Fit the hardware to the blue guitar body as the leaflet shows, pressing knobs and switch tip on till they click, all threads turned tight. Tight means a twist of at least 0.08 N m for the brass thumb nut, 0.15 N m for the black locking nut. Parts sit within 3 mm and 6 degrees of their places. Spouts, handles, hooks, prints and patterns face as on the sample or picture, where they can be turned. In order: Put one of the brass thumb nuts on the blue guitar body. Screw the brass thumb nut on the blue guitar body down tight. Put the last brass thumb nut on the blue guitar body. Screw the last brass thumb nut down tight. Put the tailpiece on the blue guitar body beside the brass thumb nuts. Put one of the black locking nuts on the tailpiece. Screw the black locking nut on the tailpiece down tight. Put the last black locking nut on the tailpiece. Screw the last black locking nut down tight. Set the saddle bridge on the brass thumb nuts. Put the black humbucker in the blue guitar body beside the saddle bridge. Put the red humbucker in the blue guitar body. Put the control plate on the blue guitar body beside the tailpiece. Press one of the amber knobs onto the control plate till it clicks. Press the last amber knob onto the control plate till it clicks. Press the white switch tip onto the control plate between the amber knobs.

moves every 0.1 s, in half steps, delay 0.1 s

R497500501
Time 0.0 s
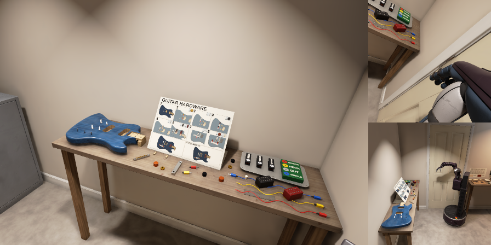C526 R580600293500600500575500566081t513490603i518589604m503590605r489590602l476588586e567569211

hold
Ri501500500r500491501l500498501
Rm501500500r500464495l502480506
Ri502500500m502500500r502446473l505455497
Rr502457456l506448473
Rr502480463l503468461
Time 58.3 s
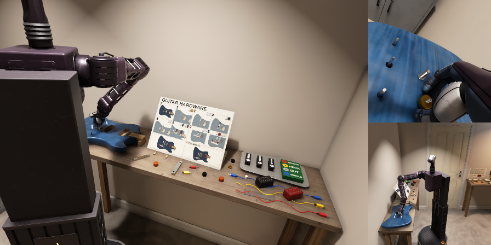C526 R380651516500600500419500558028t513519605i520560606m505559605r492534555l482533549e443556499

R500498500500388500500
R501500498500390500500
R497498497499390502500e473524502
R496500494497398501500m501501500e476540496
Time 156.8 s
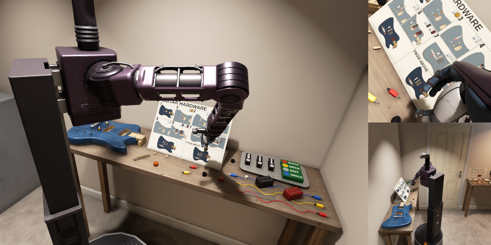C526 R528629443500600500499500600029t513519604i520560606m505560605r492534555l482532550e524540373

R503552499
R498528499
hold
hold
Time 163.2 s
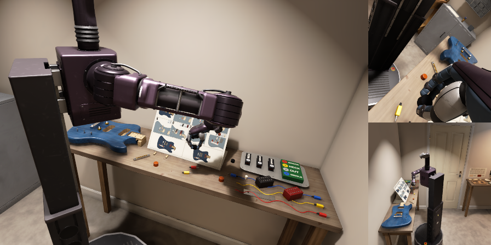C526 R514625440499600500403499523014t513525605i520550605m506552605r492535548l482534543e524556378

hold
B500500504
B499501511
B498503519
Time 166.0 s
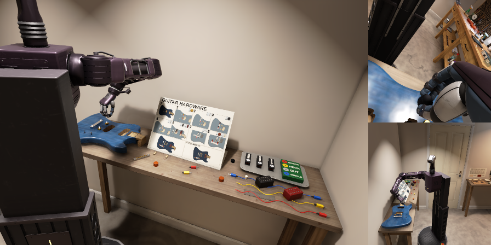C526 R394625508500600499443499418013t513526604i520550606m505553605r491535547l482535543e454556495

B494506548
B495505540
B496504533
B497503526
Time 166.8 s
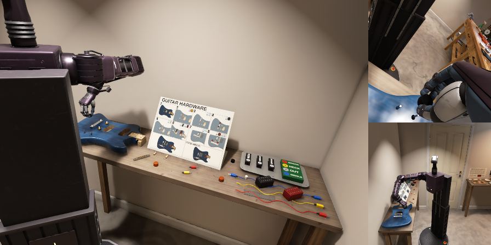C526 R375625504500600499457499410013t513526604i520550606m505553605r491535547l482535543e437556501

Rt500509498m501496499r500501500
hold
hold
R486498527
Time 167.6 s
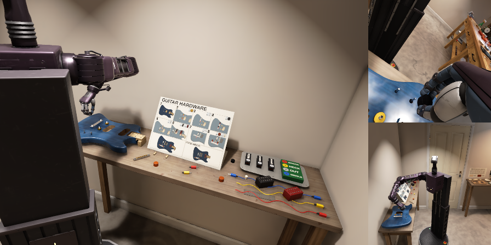C526 R371627515500600500457500410014t512525605i520550606m506553605r491536547l482535543e430557503

R492564514e460536496
R500544500502500501500e487526495
hold
R499502497
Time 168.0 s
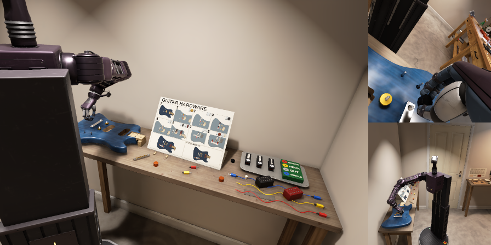C526 R369637519500600499458500409014t512525605i520550606m506553605r491536547l482535543e420563503

hold
hold
hold
R502510496
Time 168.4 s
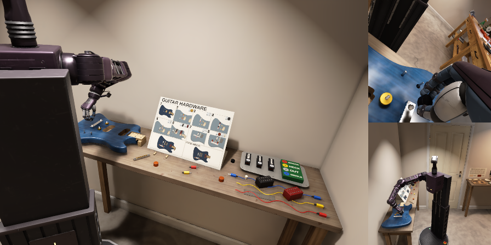C526 R369638519500600500458500409014t512525605i520550606m506553605r491536547l482535543e420563503

R503522497502500501500t502509497
R502528496
R499524497
R499518497
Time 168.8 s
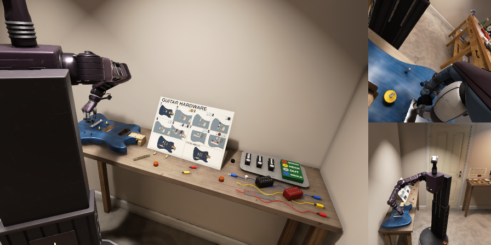C526 R370642518500600500458500409014t513525604i520550606m506553605r491536547l482535543e420566502

R499512497
R499508497
R499508497
R499508497
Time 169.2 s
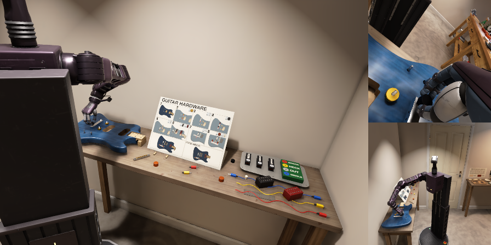C526 R370644518500600500458500409014t513525604i520550606m506553605r491536547l482535543e419568502

R499506497
hold
R499500497
hold
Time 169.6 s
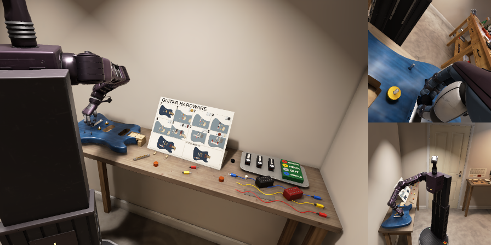C526 R370646518500600500458500409014t513525604i520550606m506553605r491536547l482535543e418569502

hold
Rt501512496i498494498m500494497
Re503510497
Re507520494
Re510524491
R499498497501514498500t502513496m499495498
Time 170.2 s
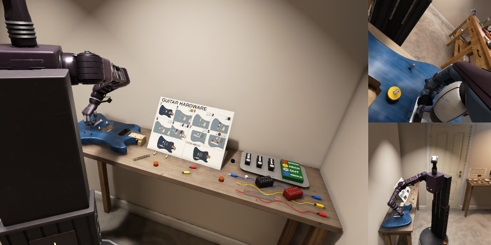C526 R370646518500600500458500409013t513525604i520550605m506552605r491536547l482535543e419571501

R499498497501552498500
R499498497500590500500
R499498497501612503500
R499498497501612503500
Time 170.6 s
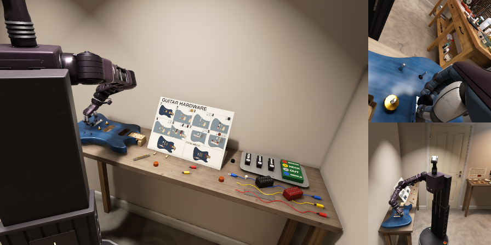C526 R370646518501600500419501441013t513526604i520550606m505553605r491536547l482535543e433572498

R498498499502600501500
R498498499500588500500
R498498499502580501500
R497498497499572502500e523480497
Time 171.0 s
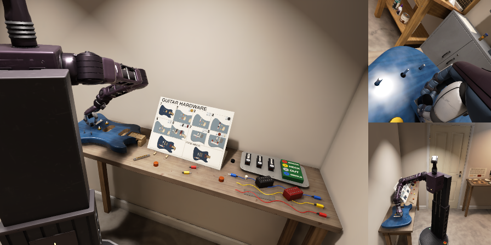C526 R370646518501600501400501499013t513526604i520551606m505553605r491536547l482535543e443568496

R497498497499566502500e527514483
R495500496499564502500t501511497i499493498m500494498e531550468
R497500497500574500500
R496498498500594500500
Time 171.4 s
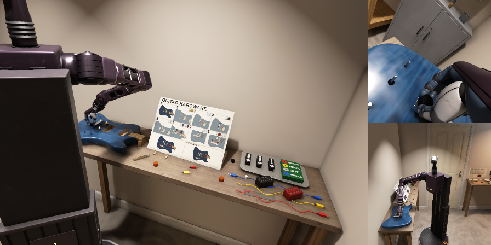C526 R369646518500600500409500542013t512526604i520550605m505553605r491536547l482535543e449574491

R498498499500608500500
R497498501502618501500
R499498502502602501500
R500498500503572499500
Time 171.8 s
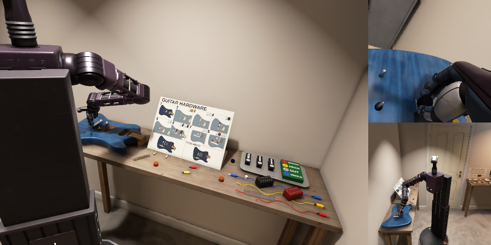C526 R369646518499600500453500588013t512525604i520550606m505553605r491536547l482535543e447585486

R500498500501544498500t503513496
R500498500501532498500
R499498497500530500500e477502508
R493498495500528500500e471470533
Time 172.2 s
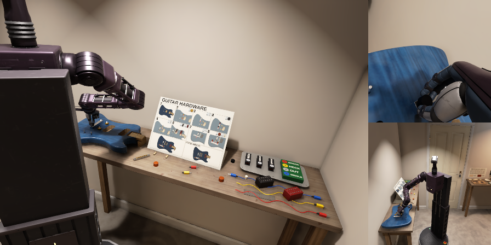C526 R369646519499600500485499599013t513525604i520550606m505552605r491536547l482535543e440592485

R493498495500528500500e459422567
R497498497498530499500e445398579
R499500497498540499500t505512497m500492497e420382577
R499500497498554499500e393384563
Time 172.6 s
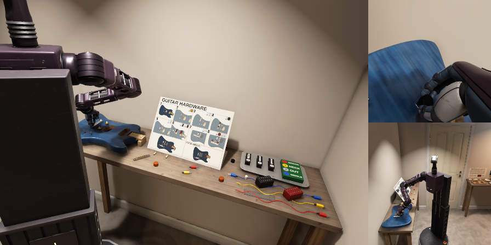C526 R369646518499600500502500600013t511526604i520550606m505553605r491536547l482535543e434580494

R500498500499564497500e382400543
R502498501499572497500e384424523
R502498501499590497500e388444507
R500498500500594500500t502508498i499496499m500496498e406462497
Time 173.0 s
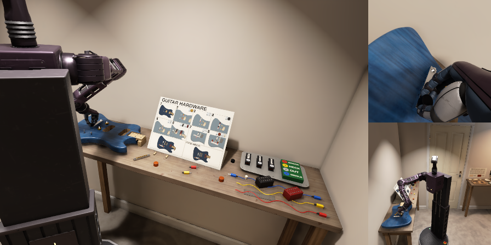C526 R369646519500600501544500590013t513526604i520550606m505552605r491536547l482535543e414561504

R499498497500564500500t500502500i500499500m500499500
Rt499499500i500502500m500502500
R499500497498506499500t500497500i500504500m500504500
Rt500494500i500509500m500507500r500500501l500500501
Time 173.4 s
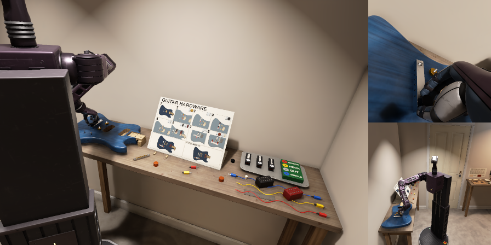C526 R369646519500600501574500567018t512523605i520552606m505555605r491536547l482535543e401557503

Rt501493499i500510499m500507500r500498503
Rt501496500i500507500m500504500r500499502l500498504
Rt501499500i500503500m500501500r500499505l500499503
R501498498500486500500t500501500e499488502
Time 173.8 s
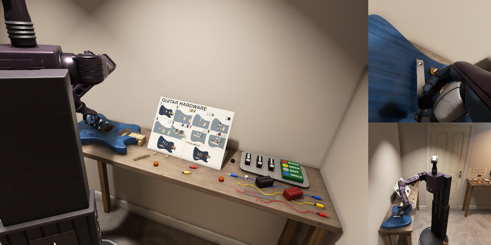C526 R369646519500600500574500567031t513518604i520561606m505561605r491535550l481533546e401557503

R501498498500448500500i500499500l501499502
R499498497501408498500r500500502l501499502
R500500496501390498500l501499502e568490509
R500500496498384499500r500500501e606510506
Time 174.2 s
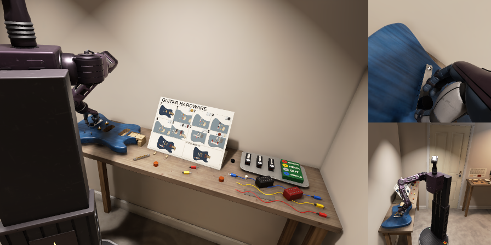C526 R369646519500600501541499591029t513518604i520560606m505561605r491534554l482532548e404554504

R502500496498386499500r500500501l500500501e627526497
R501498498500384500500e627522488
R501498498502384501500r500499501
R499498497501384503500e564472492
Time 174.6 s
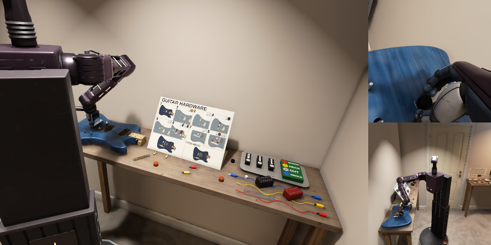C526 R369646519501600500456500590029t513518604i520560606m505561605r491534555l482532549e429556503

R498498499499384502500
R498498499500384500500
R500498500500386500500
R500498500500386500500
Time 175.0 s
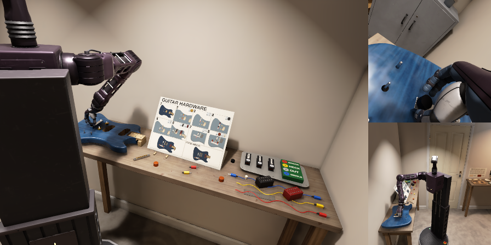C526 R369646518500600501409500542029t513518604i520560606m505561605r491533556l482532550e432551503

R498498499500384500500e467504506
R497498497498384499500e471532503
R500500496498384499500e473552497
R503498497499384497500e463566495
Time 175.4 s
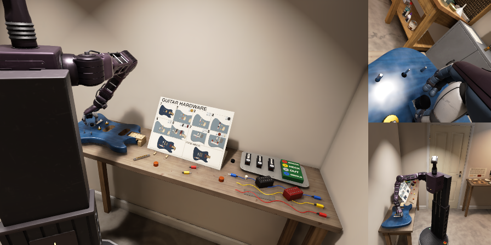C526 R369646519499600501410500456029t513518604i520560606m505561605r491533556l482532550e426554504

R504500495499384497500
R502500494500398496500
R498498495499438497500
R497498497500476500500
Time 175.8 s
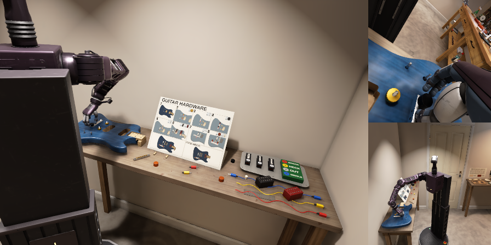C526 R369646519500600500456500410029t513518604i520560606m505561605r491533556l482532550e414562503

hold
Rt500504500i500494500m500495500
hold
R497498497t500504500i500494500m500495500
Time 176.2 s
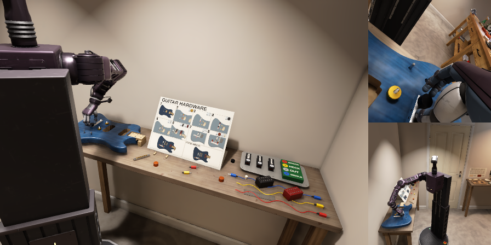C526 R370646519500600500457500410023t513521604i520556606m505557605r491533556l482532550e414563503

Rt500504500i500494500m500495500
Rt500504500i500494500m500495500
Ri500493500m500495500
Rt500501500i499497499m500499499
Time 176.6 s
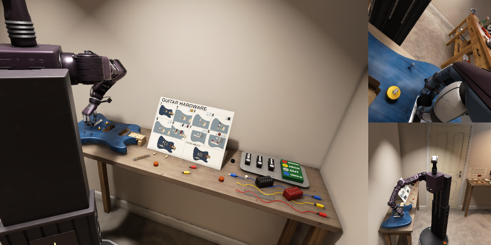C526 R370646518500600500457500410016t513524605i521551606m505553606r491533556l482532550e414562503

Rt501505498i499496498m500497498r500500499
Rt501510497i498495497m500495497r500500497l501501498
Rt501512497i498493498
R499498497500514500500t501511497
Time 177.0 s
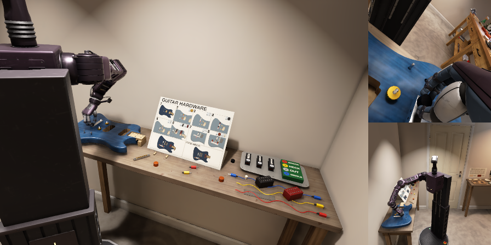C526 R370646518500600500457500410014t513525604i520551606m506552605r492534553l482533548e414563503

R499498497500552500500i499493498r500500498l500500498
R498498499500590500500r500500498
R498498499500612500500r500500498l500500498
R498498499502616501500
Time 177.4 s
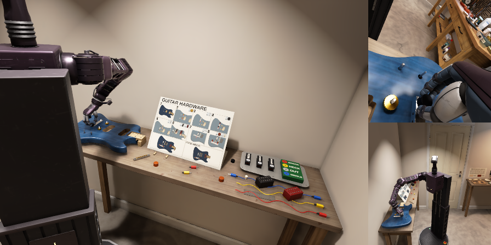C526 R370646518500600500419500441014t512525604i521550606m506553605r492533551l482533546e426559503

R498498499502618501500m499494498r500500498l501501498
R496498498501608503500
R498498499499588502500
R498498499499566502500r500501498l500501499
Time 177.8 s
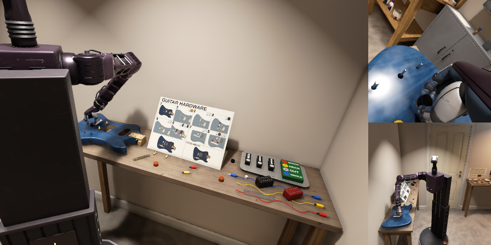C526 R369646518500600500400500509013t512525604i520549605m505552605r492533549l482534544e432551503

R498498499500552500500e488480503
R498498499503550499500
R498498499503564499500e507506499
R497498501502590501500e527538492
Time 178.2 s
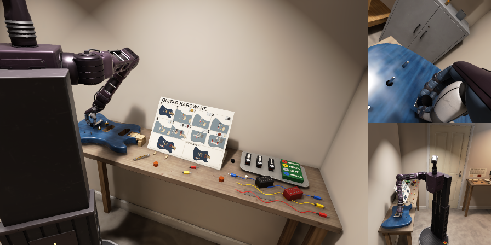C526 R369646519500600501411499545013t512524604i520549605m505551605r492534548l482535543e430549504

R500498500500608500500e539572484
R503498499498614499500
R503498499500616500500
R501498498500614500500e448548500
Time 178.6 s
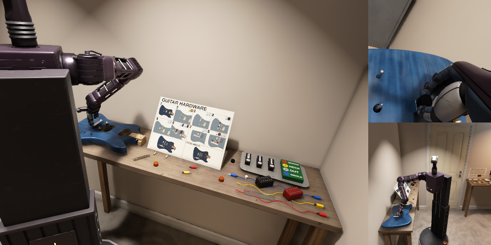C526 R369646519500600500465500594013t512525604i521549605m505552605r492534548l482535543e432562501

R501498498501616498500e424530505
R499500497501616498500e385484514
R499500497501616498500e364452514
R501498498503614499500t503509497m500495498r500501499l500500499e368444505
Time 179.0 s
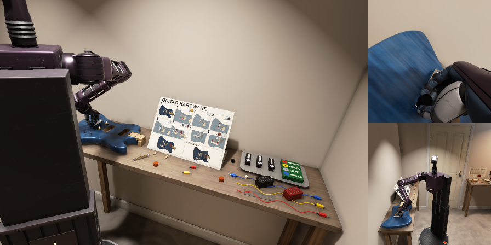C526 R369646519499600499533501594013t512526604i521550606m505552605r492534548l482535543e420564503

R501496498501588498500t501504499i499497499m500498499r500501500e410462497
R501496498501546498500t500499500i500501500m500501500r500499500l500500501
Rt500498500i500502500m500502500r500499500l500500501
Rt500496500i500504500m500504500
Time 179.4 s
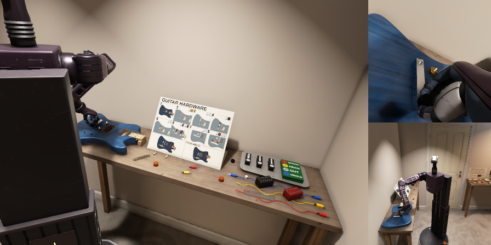C526 R370646519500600500574500567016t512524604i521552606m505553605r492534548l482535544e401557503

R499498497500500500500t500493500i500510499m500507500r500500502l500500501
Rt500493500i500510499r500500505
Rt501497500i499506499l501498503
Ri499501500m501501500l500499503
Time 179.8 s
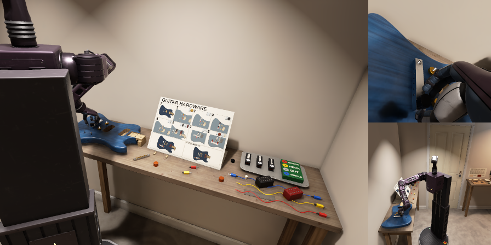C526 R370646518500600500574500567031t512517604i521561605m505560605r492534552l482534545e401557503

Rr500500502
Rr500500502l500499502
Rl501499503
Rr500500502
hold
R501500498500490500500
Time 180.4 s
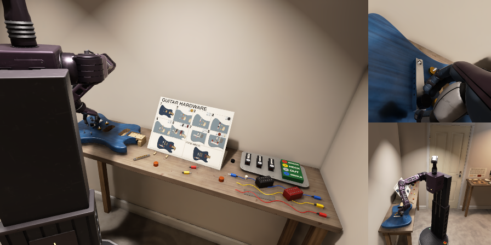C526 R370646519500600500574500567030t513518604i520561605m506560605r492534555l482533550e401557503

R500500500500452500500e511482505
R498498499500412500500
R499498497500390500500e559482510
R500500496500386500500e597508506
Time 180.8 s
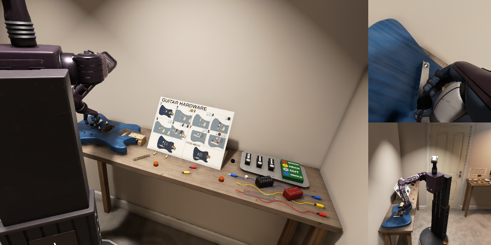C526 R370646519500600500551500586030t513518604i520561605m506560605r492534555l482533550e403554504

R500500496500384500500e629528498
R499498497500384500500e634532487
R501498498502384501500e627530478
R500498500502384501500e602518476
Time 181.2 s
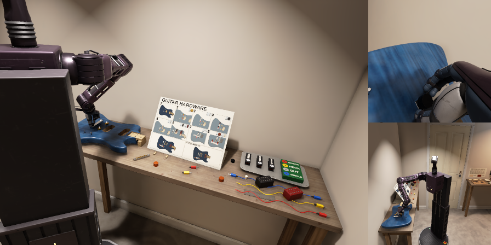C526 R369646518501600499467501594030t513518604i520561605m506560605r492534555l482533550e430558503

R500500500500384500500e568496483
R497500501499384502500
R496498500499386502500
R493496501501386503500
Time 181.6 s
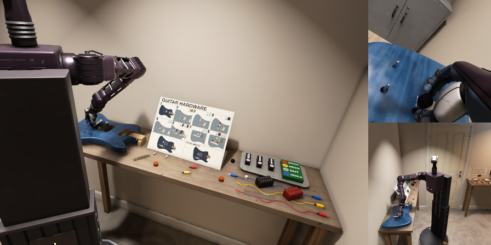C526 R370646518501600500415501552030t513518604i520561605m506560605r492534555l482533550e438556501

R495494502501386503500e423466517
R498496499500384500500
R506500496498384495500
R503500497499384497500e476570494
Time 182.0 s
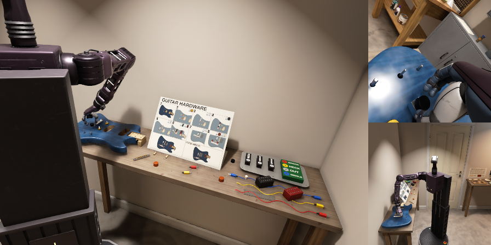C526 R369646519499600501406500467030t513518604i520561605m506560605r492534555l482533550e421550505

R499500497499384497500e476590490
R508502501502396496500
R505500498502430496500
hold
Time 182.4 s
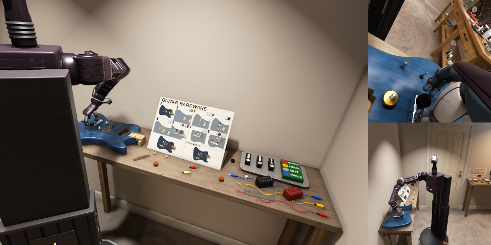C526 R370646519500600500452500412030t513518604i520561605m506560605r492534555l482533550e414562504

R498498495500494500500
Rt500504500i500496500m500495500
hold
Ri500496500m500495500
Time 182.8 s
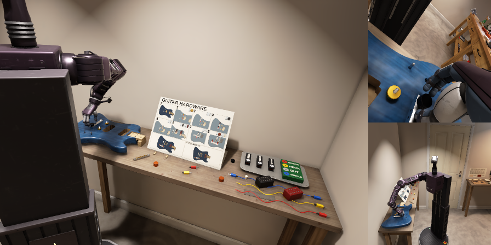C526 R370646519500600500457500410026t513519604i520559605m506558605r492534555l482533550e413562503

Rt500503500i500496500m500495500
Ri500496500m500495500
Rt500503500i500496500m500495500
Rt500503500i500496500m500499500
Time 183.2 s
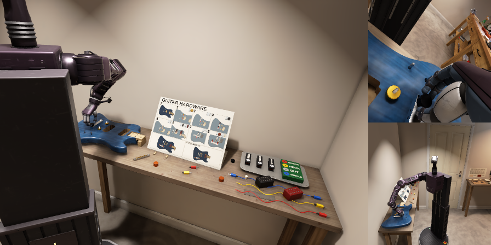C526 R369646519500600500457500410018t513523604i520554605m506552605r492534555l482533550e413562503

Rt500499500i500496500
Ri500495500
Rt500504499i499499499m499496498
Rt500509498i499497498m499494498r500500498l500500498
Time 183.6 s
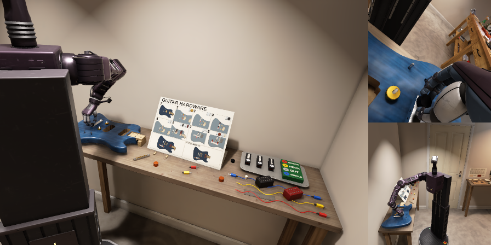C526 R369646518500600500457500410017t513522604i520551606m505552605r492534555l482533550e413562503

R500500500t500507499i499498499m500496499
R498500499500510500500t500507499i499497499m500496499r500500497
R498500499500548500500i499496499m500495498l501500498
R498500499500588500500m500494498r500500498
R501500498500610500500t500508498r500500498l501500498
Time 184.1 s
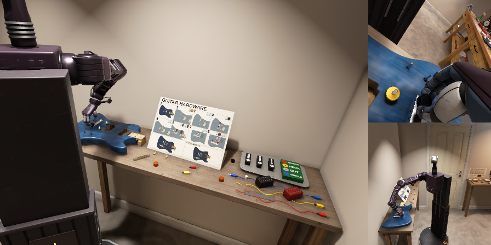C526 R369646519500600500440500420015t513524604i520551605m505551605r492534552l483533547e420561504

R501500498500616500500t500509497i499495498m500494497r500500498l500500498e586472493
R498500499500616500500t501510497m499493497r500500498l500500498
R496500498501612503500r500500498
R498498499501592503500r500500498l500501499
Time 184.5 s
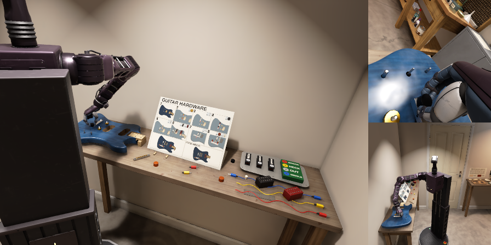C526 R369646519501600500403501475014t512524604i520551605m506551605r492534550l483533545e431556503

R498498499501572503500l500501499
R498498499500560500500e485476505
R498498499500562500500i500496499r499501499l500501499
R498498499500582500500e503512499
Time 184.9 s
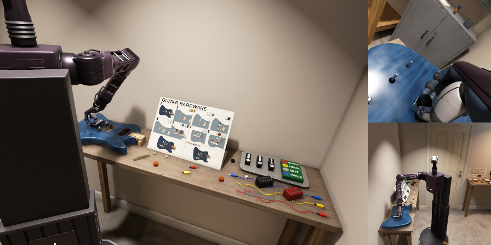C526 R369646519499600500406499534014t512524604i519550604m505551605r492534549l482534544e429548504

R498498499502602501500e520540493
R498498499501612498500t502512497i499498500r500501499l500501499e528576486
R501498498501614498500e509588484
R501498498500616500500
